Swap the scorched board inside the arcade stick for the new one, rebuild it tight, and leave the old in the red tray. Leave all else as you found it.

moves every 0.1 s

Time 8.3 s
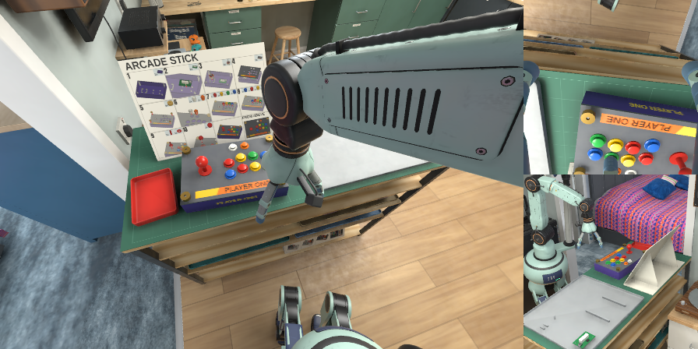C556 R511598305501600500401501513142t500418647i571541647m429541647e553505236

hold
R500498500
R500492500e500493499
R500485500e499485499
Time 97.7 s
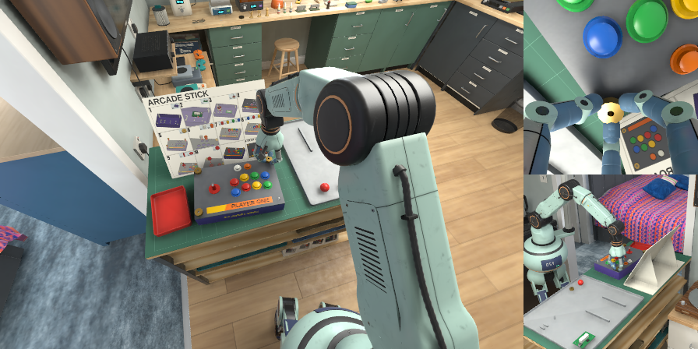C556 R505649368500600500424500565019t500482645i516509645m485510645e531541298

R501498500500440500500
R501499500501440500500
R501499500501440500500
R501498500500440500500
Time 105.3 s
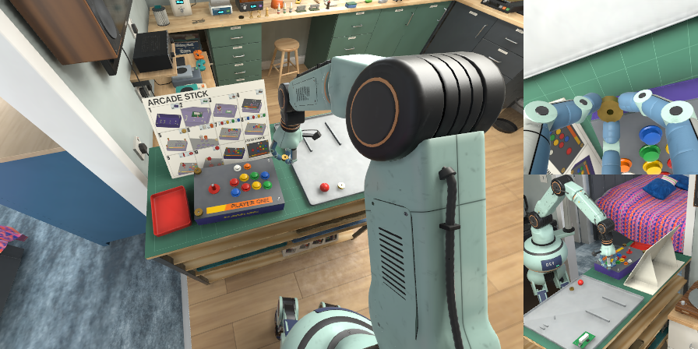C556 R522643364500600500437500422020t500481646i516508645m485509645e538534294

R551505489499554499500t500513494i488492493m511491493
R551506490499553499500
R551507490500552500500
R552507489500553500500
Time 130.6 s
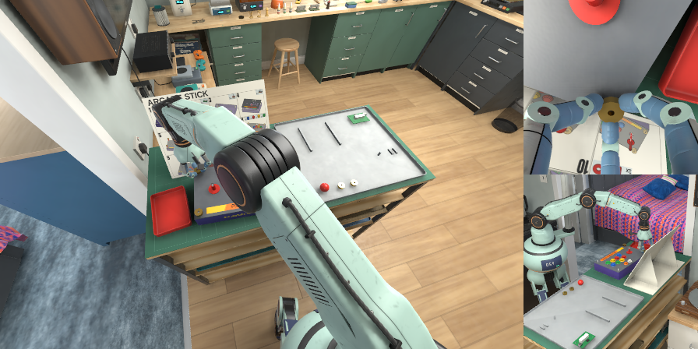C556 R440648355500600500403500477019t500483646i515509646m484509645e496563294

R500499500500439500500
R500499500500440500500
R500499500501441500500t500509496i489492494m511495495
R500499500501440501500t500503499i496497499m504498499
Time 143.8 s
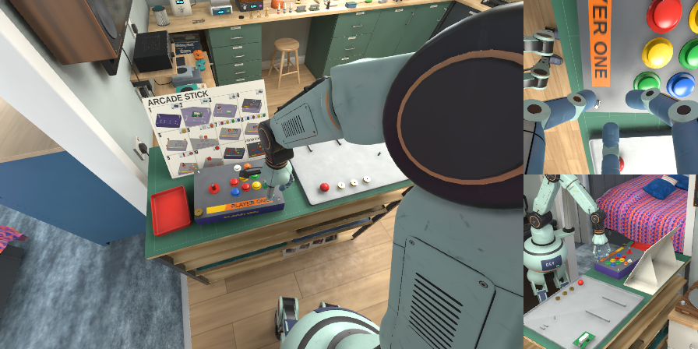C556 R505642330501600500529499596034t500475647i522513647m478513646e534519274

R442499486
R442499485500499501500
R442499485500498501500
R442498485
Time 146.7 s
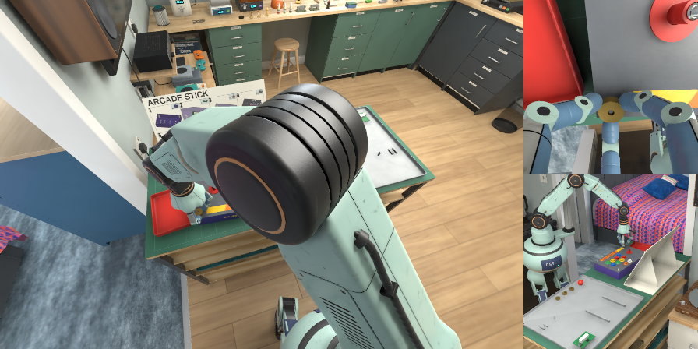C556 R448649314500600500594500465021t500482646i516509646m483509646e503533275

R500499500500475500500
R500499500500453500500
R500499500500443500500m515493493
R500499500500440500500i486490492
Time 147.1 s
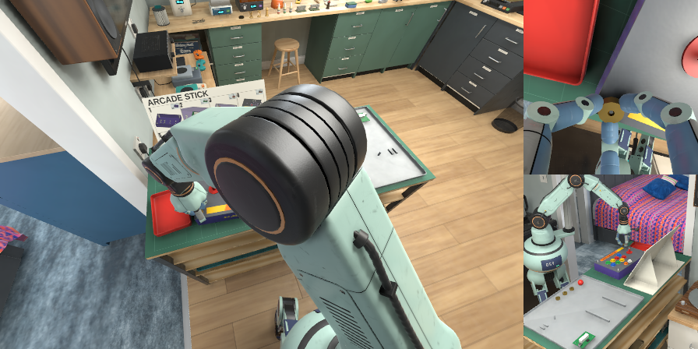C556 R448649314501600500597499523020t500483646i515510646m483508646e503533275

R500499500500440500500
R500499500500440500500
R500499500500440501500m516494492
R500499500500440501500
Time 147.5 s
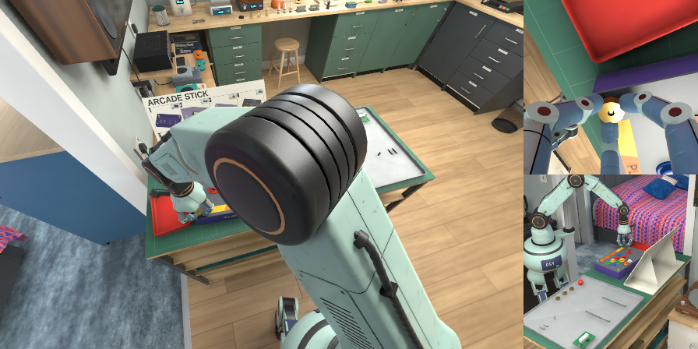C556 R448649314500600500543500590020t500483646i515509646m484509646e504533275

R500499501500441500500
R500499501500440500500
R500499500500440500500
R500499500500440500500
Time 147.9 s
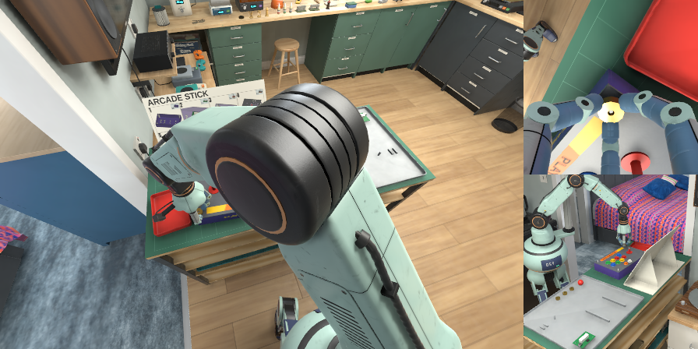C556 R448649314500600500457500590020t500483646i515509646m484509646e504533275

R499499500500440500500
R499499500500440500500
R500499500500440500500
R500499500500440500500
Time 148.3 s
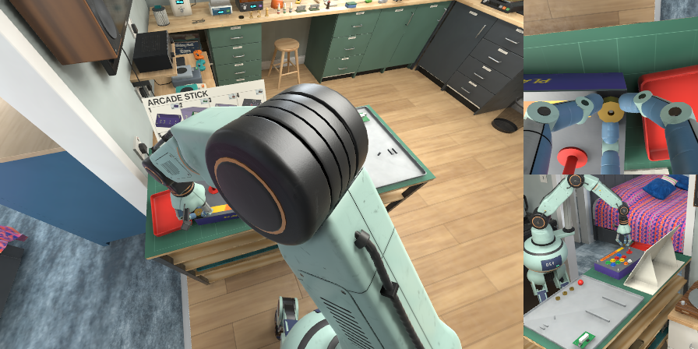C556 R448649314500600500403500522020t500483646i515509646m484509646e504533275

R499499500500440500500
R499499500500440500500
R500499500500440500500
R500499500500440500500
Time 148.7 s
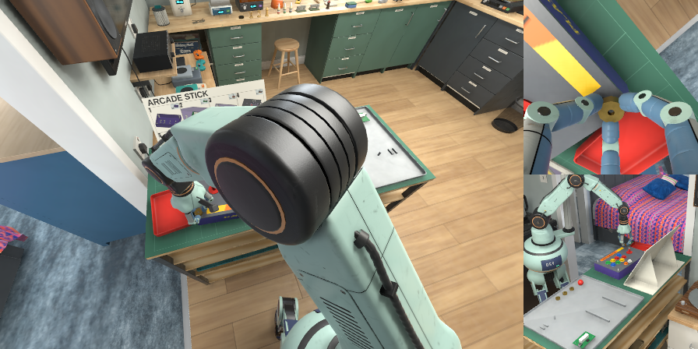C556 R448649314500600500422500438019t500483646i516509646m484509646e503533275

R500499500500440500500
R500499500500440500500t500509496i489493494m511495495
R500499500500440500500t500503498i496497498m504498498
R500500499500448500500t500499500i501500500m499500500
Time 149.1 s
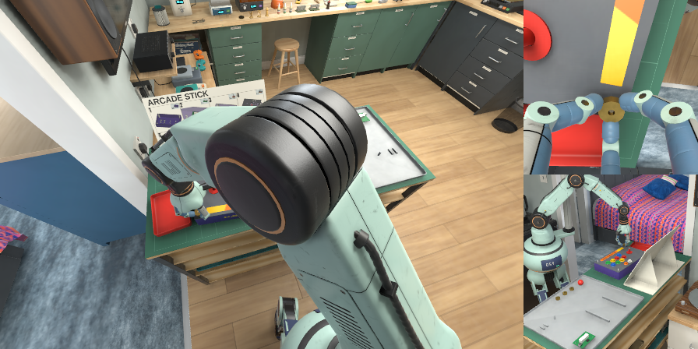C556 R448649314501600500499500400020t500483646i516509646m484509646e503533275

R500500499500489500500t500497500i503501500m497501500
R500500500500535500500t500495500i504502500m496503500
R500500500500556500500t500494500i505503500m495504500
R500500500500559500500t500495500i503503500m497502500
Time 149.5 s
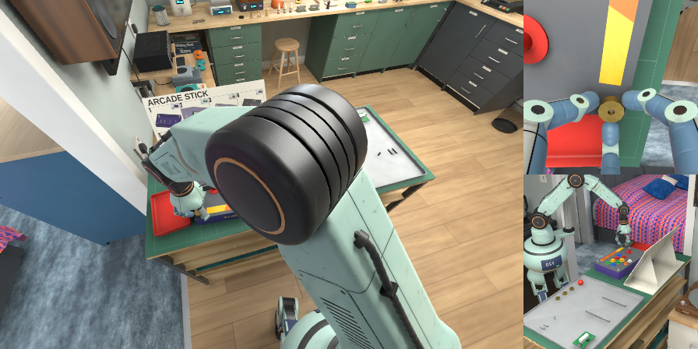C556 R448649314500600500473500404030t500477646i520511646m480511646e503533275

R500500500500559500500
R500500500500560500500
R500500500500560500500
R500500500500559500500
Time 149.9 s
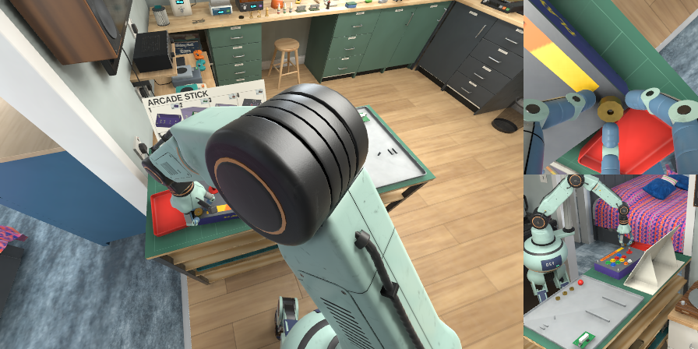C556 R448649314500600500408500461034t500474646i521513646m479512646e504533275

R500500500500559500500
R500500500500560500500
R500500500500559500500
R500500500500560500500
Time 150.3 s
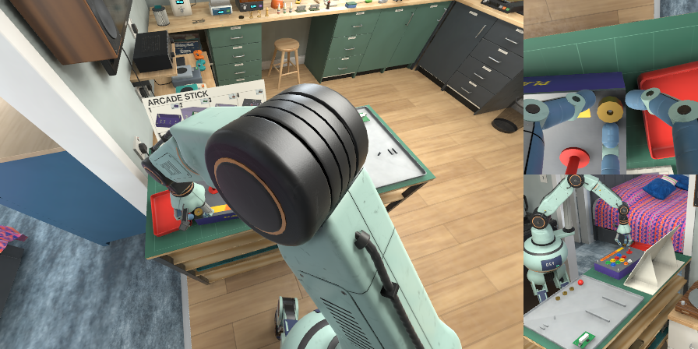C556 R448649314500600501412500547034t500474646i522513646m479512646e503533275

R500500500500560500500
R500500500500560501500
R500500500500560501500
R501500500500559500500
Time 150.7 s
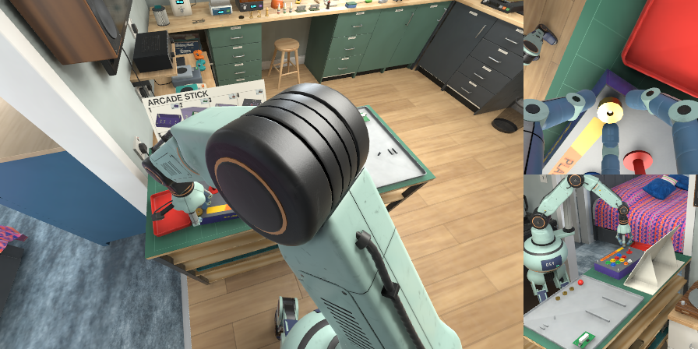C556 R448649314500600501482499598034t500474646i522513646m479512646e504533275

R500500500500559500500
R500500500500561500500
R500500500500561500500
R500500500500559500500
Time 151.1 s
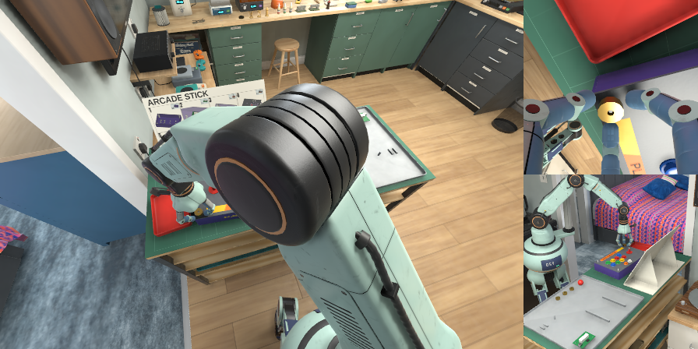C556 R448649314500600501566499575034t500474646i522513646m479512646e504533275

R500500500500560500500
R500500500500559500500t500504500i496497500m503498500
R500500500500560500500
R500500500500556500500t500504500
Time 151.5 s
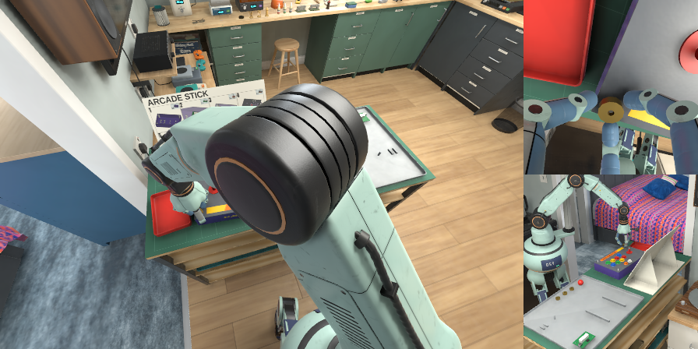C556 R448649314500600500600500496029t500477646i519511646m480511646e503533275

R500500500500535500500t500504500i496498500m503498500
R500500500500512500500t500504500i496498500m503499500
Rt500504500i499500500m503499500
Rt500501499i497498498m502499499
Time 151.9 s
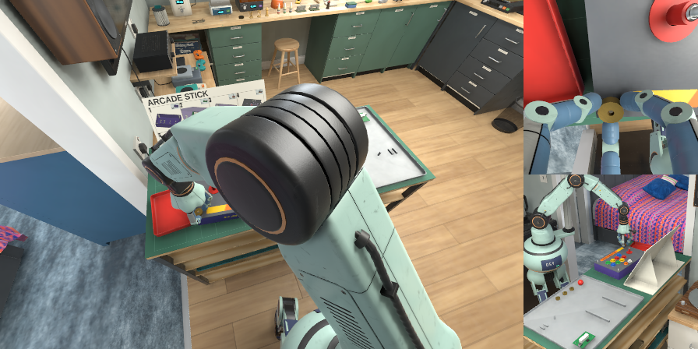C556 R448649314500600500594500465023t500481646i517510647m483510646e504533275

R500500500500496500500t500504498i492496496m506497497
R500500500500475500500t500507496i488493494m510494495
R500500500500453500500
R500499499500442500500t500507497i489493494m511495495
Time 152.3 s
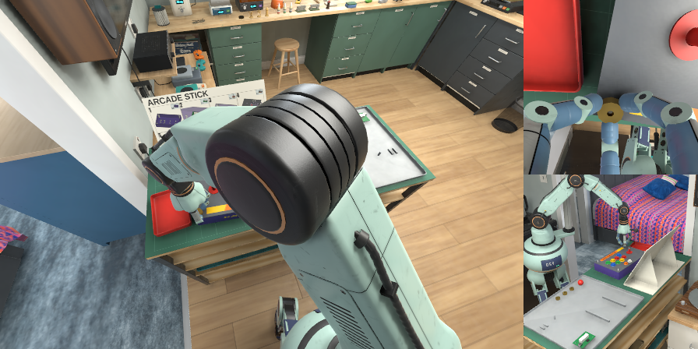C556 R448649314500600500600500500020t500482645i515509646m483508646e503533275

R500499499500440500500t500508496i488492493m513495494
R500499499500440500500t500510496i486491493m514494493
R500499499500440500500t500510495i485491492
R500499500500441500500m514493493
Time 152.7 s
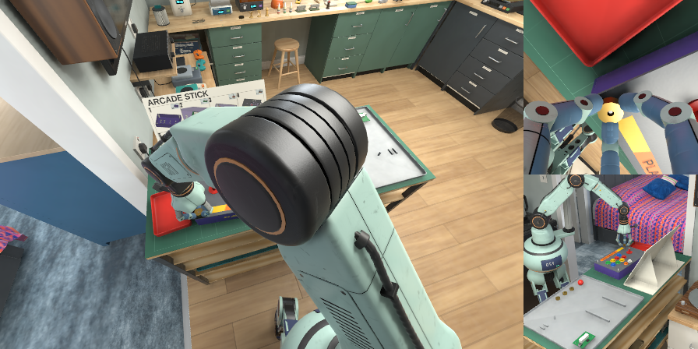C556 R448649314501600501562499579020t500483645i515509646m484509645e504533275

R500499500500440500500
R501499500500440500500
R501499500500441500500
R500499500500441500500
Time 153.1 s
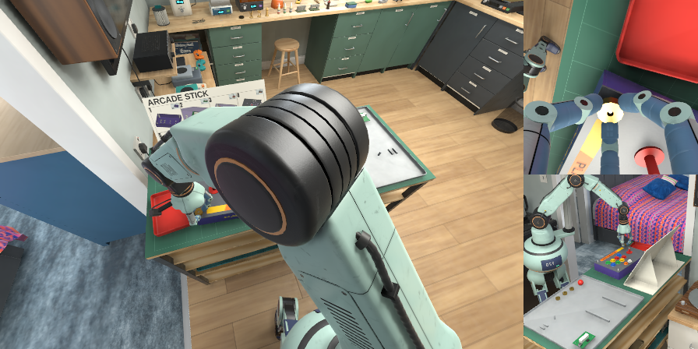C556 R448649314500600501477499597019t500482645i515509646m484508645e504533275

R500499500500440500500
R500499500500440500500
R500499501500440500500
R500499501500440500500i486492492m515494492
